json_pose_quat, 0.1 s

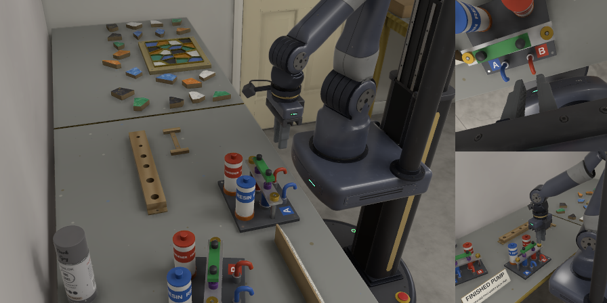R 275 76 155, 0 0 -100, 0 -100 0, 19. Base. Camera 702 975 808, -25 -78 -57, -96 30 2
{"arm": {"position": [0.275, 0.076, 0.155], "rotation": [0.002, -1.000, 0.002, -0.001], "gripper": 0.019}, "base": [0.000, 0.000, 0.000]}

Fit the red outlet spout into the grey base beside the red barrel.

{"arm": {"position": [0.276, 0.076, 0.201], "rotation": [0.001, -1.000, 0.002, 0.001]}}
